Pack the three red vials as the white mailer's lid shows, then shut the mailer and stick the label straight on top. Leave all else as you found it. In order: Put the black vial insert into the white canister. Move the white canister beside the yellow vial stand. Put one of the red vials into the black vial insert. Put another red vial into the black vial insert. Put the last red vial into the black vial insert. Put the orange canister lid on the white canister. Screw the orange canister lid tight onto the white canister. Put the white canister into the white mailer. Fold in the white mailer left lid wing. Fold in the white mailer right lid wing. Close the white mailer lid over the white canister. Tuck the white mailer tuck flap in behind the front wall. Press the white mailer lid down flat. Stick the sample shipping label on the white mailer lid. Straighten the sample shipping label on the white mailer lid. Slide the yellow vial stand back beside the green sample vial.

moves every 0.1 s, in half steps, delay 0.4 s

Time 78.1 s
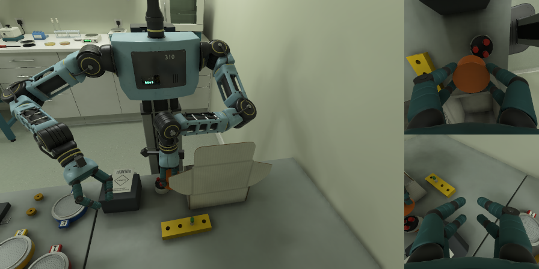C537 R432630339560564452438500422019t519482631i519518631m481518631r481482631e343592418 L476645376500600500498500600047t519531630i519468631m481467631r481532631e539602419

L443510535
L450516530
L467520520
L485528510
L495532505
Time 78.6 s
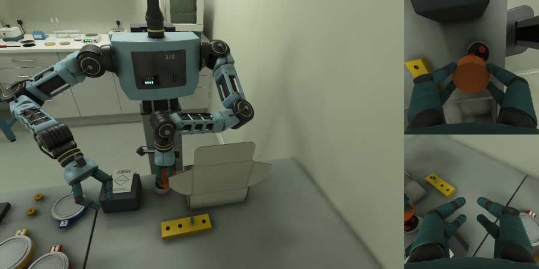C537 R432630339560564452438500422019t519482631i519518631m481518631r481482631e343592418 L471646379500600500498500600047t519531630i519468631m481467631r481532631e536603419

L500532504
L502526504
L502516502
hold
hold
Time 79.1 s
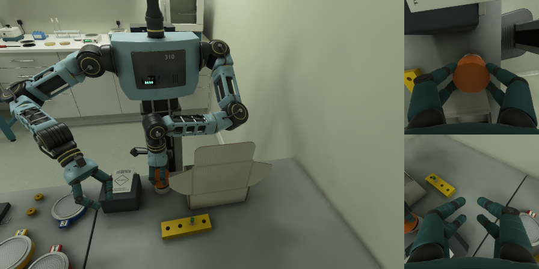C537 R432630339560564452438500422019t519482631i519518631m481518631r481482631e343592418 L466651382500600500498500600047t519531630i519468631m481467631r481532631e532605419

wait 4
L502504502
L502508502
L502512502
L502514502t499485497i501524493m501526493r501476494
L502498502
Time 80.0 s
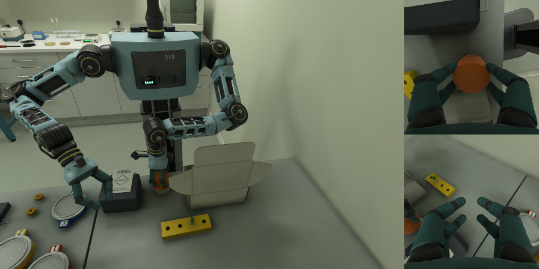C537 R432630339560564452438500422019t519482631i519518631m481518631r481482631e343592418 L466654382500600500498500600047t519531630i519468631m481467631r481532631e532607420

hold
hold
hold
hold
hold
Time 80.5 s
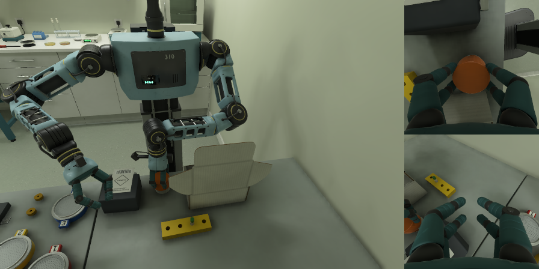C537 R432630340560564452438500422019t519482631i519518631m481518631r481482631e343592418 L466655382501600500498500600047t519531630i519468631m481467631r481532631e531607420

L502500504500506500500t500481496i501529491m501531490r501471491
L502504502500544500500t500471490i501543480m501545479r501457480
L500506502500588500500t500469489i501546477m501548476r501454478
L500506502500622500500i501546477r501454478
L500504502500636500500i501546477m501547476r501454477
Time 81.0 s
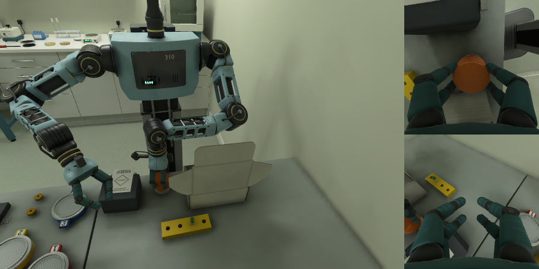C537 R432630339560564452438500422019t519482631i519518631m481518631r481482631e343592418 L466655382500600500498500600047t519531630i519468631m481467631r481532631e532607420

L502504502498640500500i501546477m501547476r501454477
L502506502498642500500
L502508502498642500500
L502508502500642500500
L502508502500642500500
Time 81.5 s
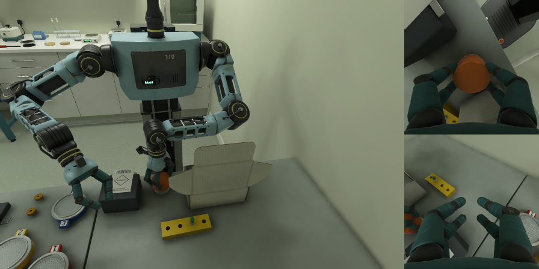C537 R432630339560564452438500422019t519482631i519518631m481518631r481482631e343592418 L465656382500600500552500585045t520530630i519469631m481468631r481532631e533603418

L502508502500642500500
L502510502498642500500
L502510502498642500500
L502510504498642500500
L502510504500642500500i501546477m501547476r501454477
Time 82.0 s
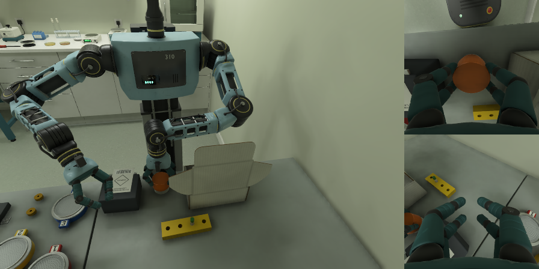C537 R432630340560564452438500422019t519482631i519518631m481518631r481482631e343592418 L465656382500600500600500502045t520530630i519469631m481468631r481532631e535597415

L502510504500642500500i501546477m501547476r501454477
L502510504500642500500i501546477m501547476r501454477
L502510504498642500500i501546477m501547477r501454477
L502510504498634500500i501546477m501547477r501454477
L502510504498596500500i501546477m501547477r502454477
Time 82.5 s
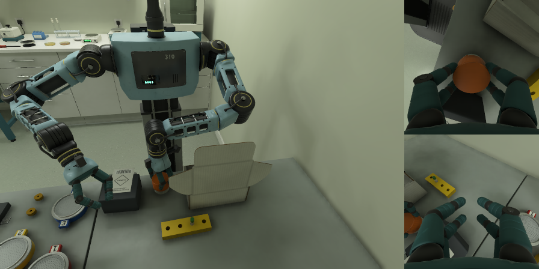C537 R432630340560564452438500422019t519482631i519518631m481518631r481482631e343592418 L466656382500600500556500417045t520530630i519469631m481468631r481532631e535592412

L502508504500554500500i502546477m502547476r502454477
Li502546477m502547476r502454477
Li502546477m502547477r502454477
Li502546477m502547477r502454477
Li502546477m502547477r502454477
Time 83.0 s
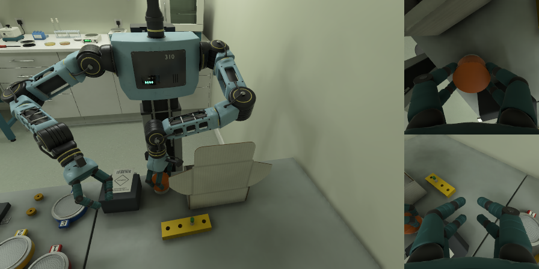C537 R432630340560564452438500422019t519482631i519518631m481518631r481482631e343592418 L466656382500600500466500406045t520530630i519469630m481468631r481532631e535587410

L502504504i502546477m502547477r502454477
L502492504i502546477m502547477r502454477
L502480504i502546477m502547477r502454477
L502468504t498470489i502546477m502547476r502454477
L503462504500492502500i502546477m502547476r502454477
L507464509500480500500i502546477m502547477r502454477
L516460514500456500500i502546477m502547477r502454477
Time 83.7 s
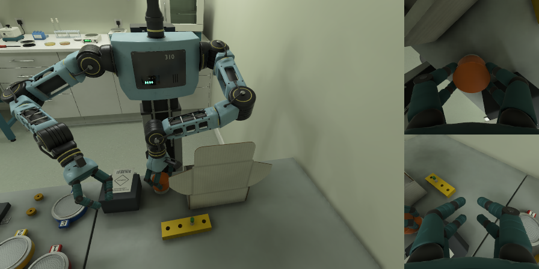C537 R432630339560564452438500422019t519482631i519518631m481518631r481482631e343592418 L466656382500600500457500410045t520530630i519469631m481468631r481532631e535587410

L526450521500426500500i502546476m502547476r502454477
L537438527502400500500i502546476m502547476r502454477
L543430531502384500500i502546477m502547477r502454478e546484516
L544426534502378500500i502546477m502547477r502454477e546480516
L544422536502374500500i502546476m502547476r502454477
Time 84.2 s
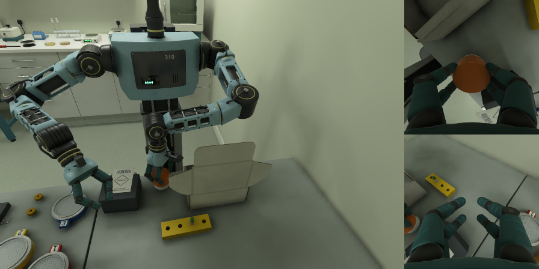C537 R432630339560564452438500422019t519482631i519518631m481518631r481482631e343592418 L466649383500600500466500406045t519530630i519469631m481468631r481532631e537585410

L544424534502374500500i502546476m502547476r502454477
L544426534502378500500i502546476m502547476r502454477
L539436529502394500500i502546477m502547477r502454478
L531450524504418500500i502546477m502547477r502454478
L520468517502446500500i502546476m502547476r502454477
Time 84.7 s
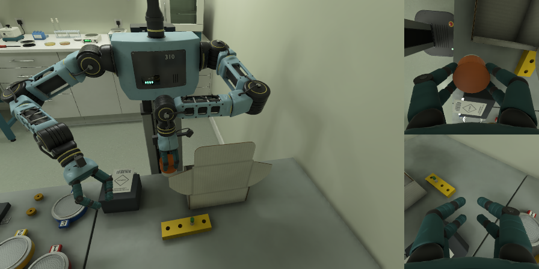C537 R432630339560564452438500422019t519482631i519518631m481518631r481482631e343592418 L474636389500600500541500409045t519530630i519469631m481468631r481532631e547581413

L511484509502472500500i502546476m502547476r502454477
Li502546476m502547476r502454477
Li502546476m502547476r502454477
Li502546476m502547476r502454477
Li502546476m502547476r502454477
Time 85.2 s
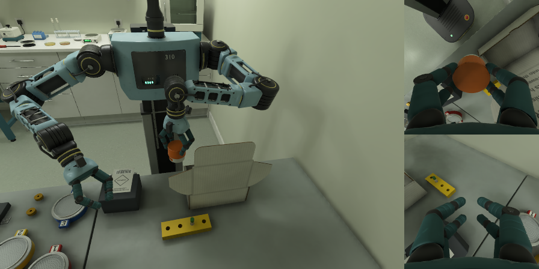C537 R432630339560564452438500422019t519482631i519518631m481518631r481482631e343592418 L481624394499600500590501457045t519530630i519469631m481468631r481532631e554579417

Li502546476m502547476r502454477
Li502546476m502547476r502454477
Li502546476m502547476r502454477
Li502546476m502547476r502454477
Li502546476m502547476r502454477
Li502546476m502547476r502454477
Li502546476m502547476r502454477
Li502546476m502547476r502454477
Li502546476m502547476r502454477
Li502546476m502547476r503454477
Li502546476m502547476r503454477
L502498500i503546476m503547476r503454477 B499501499
L500498498i503546476m503547476r503454477 B498503499
L499498494500498500500i503546476m503547476r503454477 B497504498
L497498494i503546476m503547476r503454477 B496504498
L495498489i503546476m503547476r503454477 B495505497
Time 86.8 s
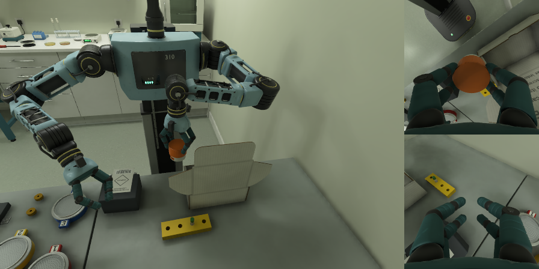C537 R432630339560564452438500422019t519482631i519518631m481518631r481482631e343592418 L482623394499600500592501461045t519530630i519469631m481468631r481532631e554579417

L493498487i503546476m503547476r503454477 B494506497
L494498485500498500500i503546476m503547476r503454477 B494507497
L494500483i503546476m503547476r503454477 B493508497
L492500481i503546476m503547476r503454477 B492509496
L490500479498498500500i503546476m503547476r503454477 B492510495
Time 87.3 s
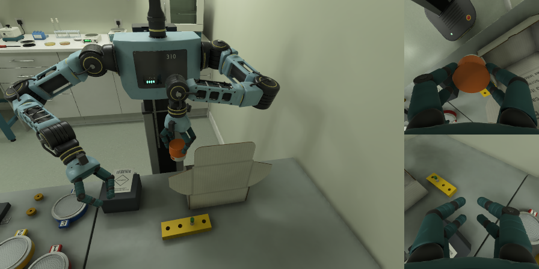C537 R433630342560564452437500422019t519482631i519518631m481518631r481482631e344592421 L482623394499600500592501461045t519530630i519469631m481468631r481532631e554579418

L490498479498498500500i503546476m503547476r503454477 B491510495
L488498475498496500500i503546476m503547476r503454477 B491511495
L489498473i503546476m503547476r503454477 B490512494
L488498473i503546476m503547476r503454477 B490512494
L489498471500498500500i503546476m503547476r503454477 B489512494
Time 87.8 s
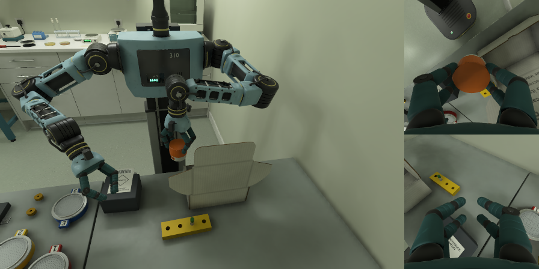C537 R434630347559564451436500423019t519482631i519518631m481518631r481482631e346592427 L482623395500600501592501461045t519530630i519469631m481468631r481532631e554579419

L486498471500496500500i503546476m503547476r503454477 B489513494
L486498469i503546476m503547476r503454477 B488514493
L486498469498496502500i503546476m503547476r503454477 B488513493
L488498469i503546476m503547476r503454477 B488513494
L486498469498496500500i503546476m503547476r503454477 B488514494
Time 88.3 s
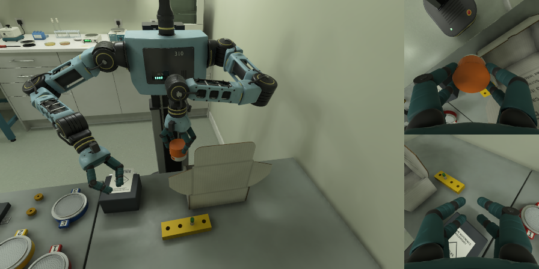C537 R436630353558564450435500424019t519482631i519518631m481518631r481482631e350592435 L482623395500600500592500461045t519530630i519469631m481468631r481532631e553578422

L486498469500496500500i503546476m503547476r503454477 B488514494
L488498469i503546476m503547476r503454477 B488514493
L488498469i503546476m503547476r503454477 B489513493
L485498469498498500500i503546476m503547476r503454477 B489513493
L487498469498496500500i503546476m503547476r503454477 B489513494
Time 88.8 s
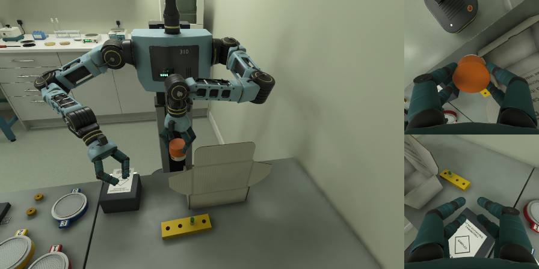C537 R438630362557564449433500426019t519482631i519518631m481518631r481482631e354592446 L482623395500600500592500461045t519530630i519469631m481468631r481532631e552578425

L485498469i503546476m503547476r503454477 B489513494
L489498472i503546476m503547476r503454477 B489512494
L489498474500496502500i503546476m503547476r503454477 B489511494
L489498474i503546476m503547476r503454477 B490511495
L488498476i503546476m503547476r503454477 B491511495
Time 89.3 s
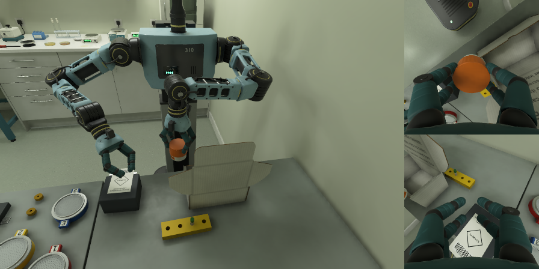C537 R440630369556564447431500427019t519482631i519518631m481518631r481482631e359592455 L482623395500600501592500461045t519530630i519469631m481468631r481532631e550577428

L490498476498498500500i503546476m503547476r503454477 B492510496
L492500478498498500500i503546476m503547476r503454477 B492509496
L492498482i503546476m503547476r503454477 B493508496
L492498484498498500500i503546476m503547476r503454477 B493507496
L494498486i503546476m503547476r503454477 B494507497
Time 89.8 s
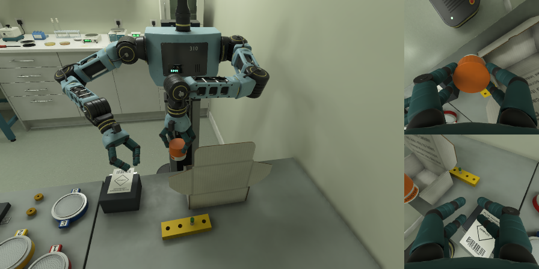C537 R443630376555564446430500429019t519482631i519518631m481518631r481482631e363592464 L482623395499600501592501461045t519530630i519469631m481468631r481532631e549576432

L496498488i503546476m503547476r503454477 B495506497
L496498490500498500500i503546476m503547476r503454477 B496505498
L498498492i503546476m503547476r503454477 B497503498
L496498494i503546476m503547476r503454477 B498503499
Li503546476m503547476r503454477
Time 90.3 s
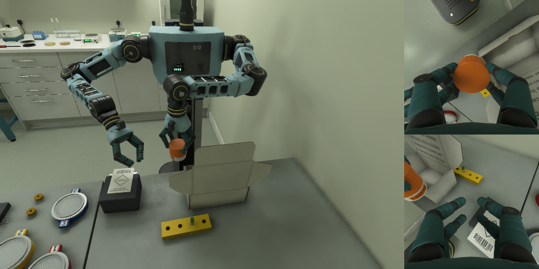C537 R444630381554564445429500430019t519482631i519518631m481518631r481482631e365592470 L482623394500600500592500461045t519530630i519469631m481468631r481532631e547575435

L500498500i503546476m503547476r503454477
Li503546476m503547476r503454477
Li503546476m503547476r503454477
Li503546476m503547476r503454477
Li503546476m503547476r503454477
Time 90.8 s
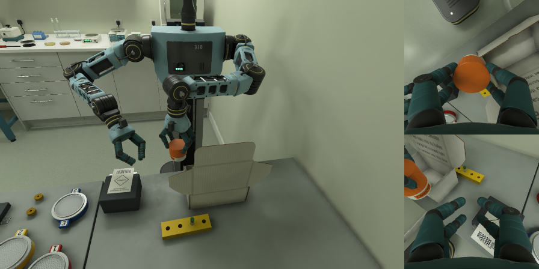C537 R445630383554564445428500430019t519482631i519518631m481518631r481482631e367592472 L482623394500600500592500462045t519530630i519469631m481468631r481532631e546575436

Li503546476m503547476r503454477
Li503546476m503547476r503454477
Li503546476m503547476r503454477
Li503546476m503547476r503454477
Li503546476m503547476r503454477
Li503546476m503547476r503454477
Li503546476m503547476r503454477
Lt499470490i503546476m503547476r503454477
Li503546476m503547476r503454477
Re516536510 Li503546476m503547476r503454477
Re534570520 Li503546476m503547476r503454477
Re552600530 Li503546476m503547476r504454477
Re568608530 Li503546476m503547476r504454477
Re582608528 Li504546476m504547476r504454477
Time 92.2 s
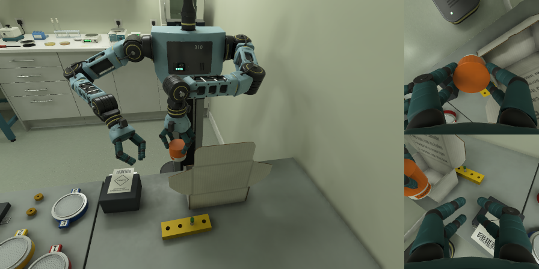C537 R445630383554564445429500430019t519482631i519518631m481518631r481482631e367592472 L482623394500600500592500462045t519530630i519469631m481468631r481532631e546575436

R502498502e592602524 Li504546476m504547476r504454477
Re602594519 Li504546476m504547476r504454477
Re610584513 Li504546476m504547476r504454477
Re614574509 Li504546476m504547476r504454477
Re588550504 Li504546476m504547476r504454477
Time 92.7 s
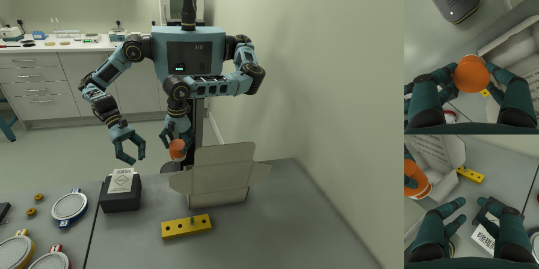C537 R445630383554564445429500430019t519482631i519518631m481518631r481482631e377609477 L482623394500600500592500462045t519530630i519469631m481468631r481532631e546575436

Li504546476m504547476r504454477
Li504546476m504547476r504454477
Li504546476m504547476r504454477
Li504546476m504547476r504454477
Li504546476m504547476r504454477
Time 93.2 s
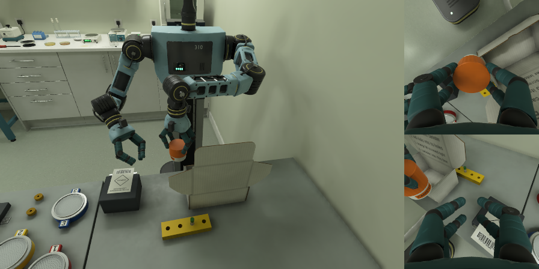C537 R445630383554564445429500430019t519482631i519518631m481518631r481482631e398626481 L482623394500600500592500462045t519530630i519469631m481468631r481532631e546575436

Rt500498500i500502500m500502500r500498500 Li504546476m504547476r504454477
R508502508496496496500t500486500i500514500m500514500r500486500 L502498502500488500500i504546476m504547476r504454477
R516506514492492488500t500475500i500525500m500525500r500475500 L502498502500472500500i504546476m504547476r504454477
R532516528486482476500t500472500i500528500m500528500r500472500 L502498504500442500500i504546476m504547476r504454477
R550524542478472464500t500481499 L502496504500412500500i504546476m504547476r504454477
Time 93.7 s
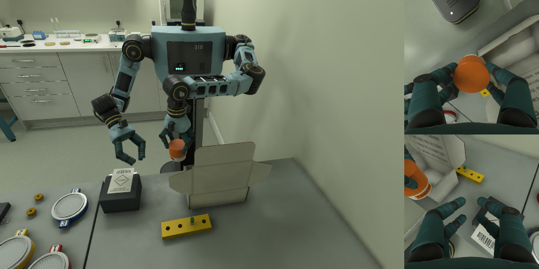C537 R445630383554564445429500430019t519482631i519518631m481518631r481482631e400627481 L482623394500600500592500462045t519530630i519469631m481468631r481532631e546574436

R564530552470464452500 L504496504500386500500i504546476m504547476r504454477
R570534556466462446500e548514566 L502498504502372500500i504546476m504547476r504454477
R570534556464464444500e560516552 L502498504502366500500i504546476m504547476r504454477
R570534556464466444500 L502498504502364500500i504546476m504547476r504454477e498508502
R562528548466472452500i500501500 L504498502500362500500i504546476m504547476r504454477
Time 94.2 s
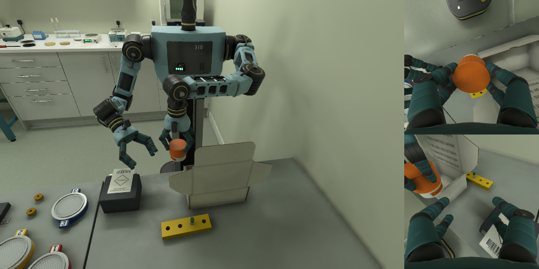C537 R451632387568551447437503422077t519452631i519546632m481546632r481454632e402628487 L482623394500600500600500495045t519530630i519469631m481468631r481532631e546575436

R548520538474478462500 L504498502500362500500i504546476m504547476r504454477
R530510524482486476500 L502498502500362500500i504546476m504547476r504454477
R516504512 L502496504500362500500i504546476m504547476r504454477e498508502
L502496504500362500500i504546476m504547476r504454477
L502498504500362500500i504546476m504547476r504454477
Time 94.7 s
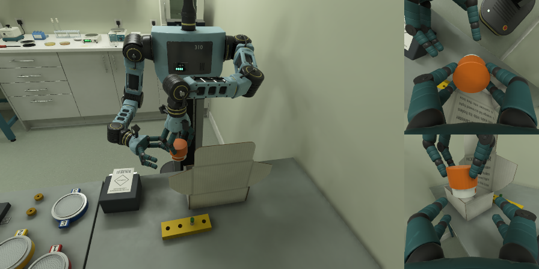C537 R466638398591509459459502409081t519451631i519548631m481548631r481452631e413631497 L482623394500600500562500578045t519530630i519469631m481468631r481532631e545577437

L502498504500362502500i504546476m504547476r504454477
L502498504500362502500i504546476m504547476r504454477
L502496504500364500500i504546476m504547476r504454477
L502498502502366500500i504546476m504547476r504454477e494512504
L502496502500386500500i504546476m504547476r504454477
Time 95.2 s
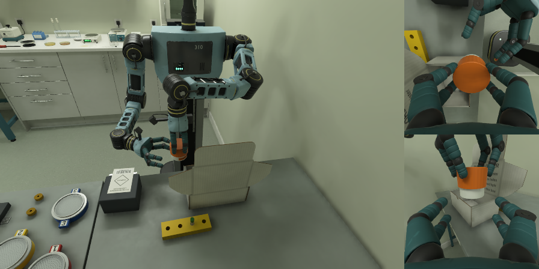C537 R468639400593500463463500407081t519451631i519549631m481548631r481451631e417632497 L482623394500600500471500596045t519530630i519469631m481468631r481532631e544580437

L502498504500412500500i504546476m504547476r504454477
L502498504500446500500i504546476m504547476r504454477
Li504546476m504547476r504454477
Li504546476m504547476r504454477
Li504546476m504547476r504454477
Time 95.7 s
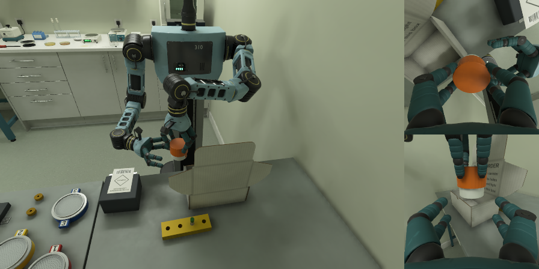C537 R468639400593500463463500407081t519451631i519549631m481548631r481451631e417632497 L482622394500600500406500535045t519530630i519469631m481468631r481532631e543583438

Li504546476m504547476r504454477
Li504546476m504547476r504454477
R504498502 Li504546476m504547476r504454477
R512500498 Li504546476m504547476r504454477
R524500494 Li504546476m504547476r504454477
R540500488 L502498502500498500500i504546476m504547476r504454477
R550498484 Li504546476m504547476r504454477
R554498482 Li504546476m504547476r504454477
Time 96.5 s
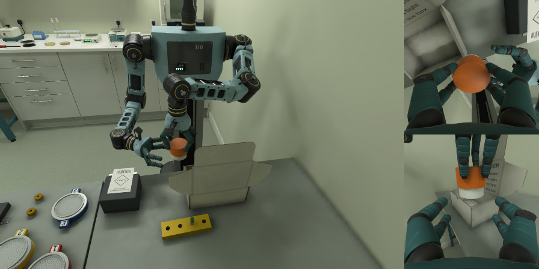C537 R468639400593500463463500407081t519451631i519549631m481548631r481451631e417632497 L482622395500600500402500519045t519530630i519469631m481468631r481532631e543584438

R550498484 Li504546476m504547476r504454477
R540498488 Li504546476m504547476r504454477
R528498492 Li504546476m504547476r504454477
Li504546476m504547476r505454477
R508500500 Li504546476m504547476r505454477
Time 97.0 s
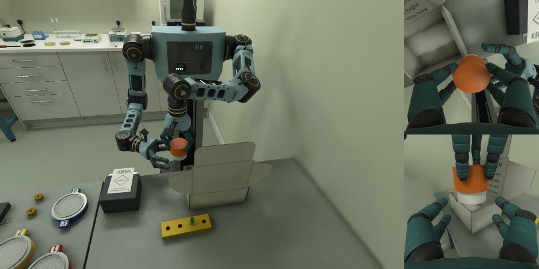C537 R476639397593500463463500407081t519451631i519549631m481548631r481451631e420633494 L482622394500600500402500518045t519530630i519469631m481468631r481532631e543584438

Li504546476m505547476r505454477
Rt500506501i500496500m500496500r500504500 Li504546476m505547476r505454477
Rt500506501 Li505546476m505547476r505454477
Rt500505500i500496500 Li505546476m505547476r505454477
Rt500503500i500496500m500496500r500504500 Li505546476m505547476r505454477
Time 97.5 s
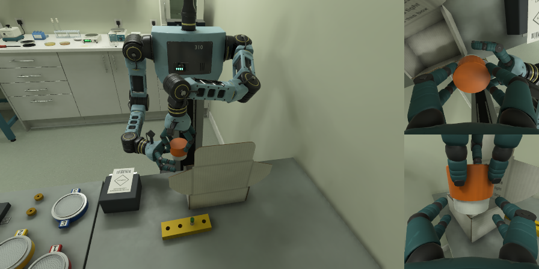C537 R481639395593500463463500407081t519451631i519549631m481548631r481451631e422633492 L482622394500600500402500518045t519530630i519469631m481468631r481532631e543584438

Rt500504500i500496500m500496500r500504500 Li505546476m505547476r505454477
Rt500504500i500496500m500496500r500504500 Li505546476m505547476r505454477
Rt500504500i500496500m500496500r500504500 Li505546476m505547476r505454477
Rt500504500i500496500m500496500r500504500 Li505546476m505547476r505454477
Rt500505500i500495500m500496500r500504500 Li505546476m505547476r505454477
Ri500495500m500496500r500504500 Li505546476m505547476r505454477
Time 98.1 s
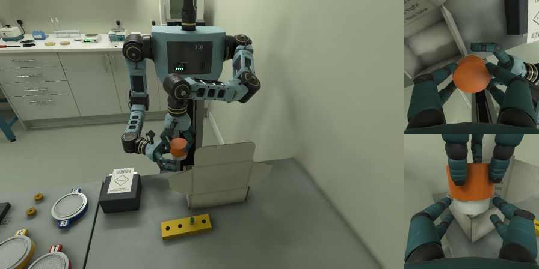C537 R481639395593500463463500407069t519458632i519543631m481543631r481457631e422633492 L482622394500600500402500518045t519530630i519469631m481468631r481532631e543584438

Rt500505500i500495500m500495500r500505500 Li505546476m505547476r505454477
Rt500505500i500495500m500495500r500505500 Li505546476m505547476r505454477
Rt500500499i500500499m500495500r500505500 Li505546476m505547476r505454477
Rm500495500r500505500 Li505546476m505547476r505454477
Rm500495500r500505500 Lt498470490i505546476m505547476r505454477
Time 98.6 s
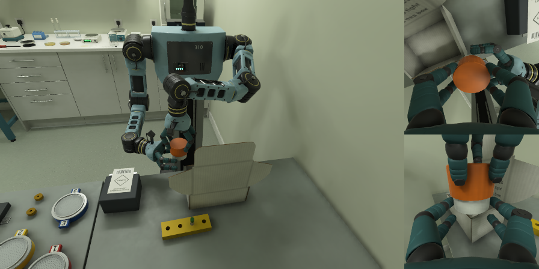C537 R481639395593500463463500407056t519465632i519537631m481537631r481462631e422633492 L482622394500600500402500518045t519530630i519469631m481468631r481532631e543584438

Rm500495499r500505499 Li505546476m505547476r505454477
Rm500494499r500506499 Li505546476m505547476r505454477
Ri500500501m500494500r500505500 Li505546476m505547476r505454477
Rr500505500 Li505546476m505547476r505454477
Rm500495500r500504500 Li505546476m505547476r505454477
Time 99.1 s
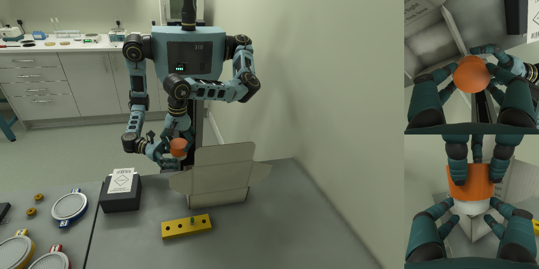C537 R481639395593500463463500407056t519465631i519537631m481531632r481469631e422633492 L482622394500600500402500518046t519531630i519469631m481468631r481532631e543584438

Rm500495500r500505500 Li505546476m505547476r505454477
Rm500495500r500505500 Li505546476m505547476r505454477
Rm500495500r500505500 Li505546476m505547476r505454477
Rm500495500r500505500 Li505546476m505547476r505454477
Rm500495500r500505500 Li505546476m505547476r505454477
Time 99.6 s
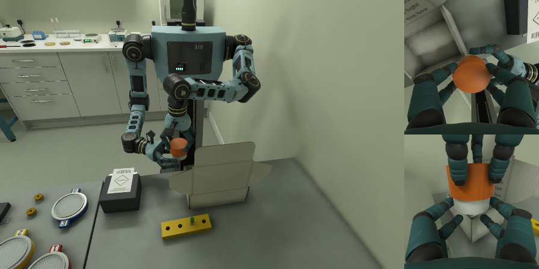C537 R481639395593500463463500407056t519464631i519537631m481523631r481476631e422633492 L482622394500600500402500518046t519531630i519469631m481468631r481532631e543584438

Rm500495500r500505500 Li505546476m505547476r505454477
Rm500495500r500505500 Li505546476m505547476r505454477
Rm500495500r500505500 Li505546476m505547476r505454477
Rm500495500r500505500 Li505546476m505547476r505454477
Rm500495500r500505500 Li505546476m505547476r505454477
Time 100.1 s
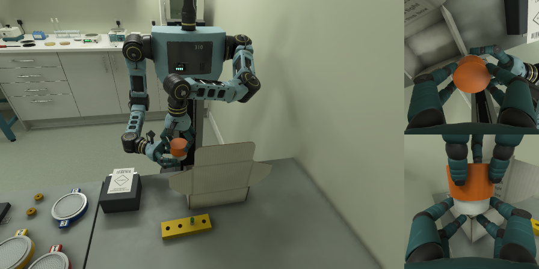C537 R481639395593500463463500407056t519464631i519537631m481516631r481483631e422633492 L482622394500600500402500518046t519531630i519469630m481468631r481532631e543584438

Rm500495500r500505500 Li505546476m505547476r505454477
Rm500495500r500505500 Li505546476m505547476r505454477
Rm500495500r500505500 Li505546476m505547476r505454477
Rt500509499i500487498m500489494r500511495 Li505546476m505547476r505454477
Rt500522495i500467491m500473482r500526483 Li505546476m505547476r505454477
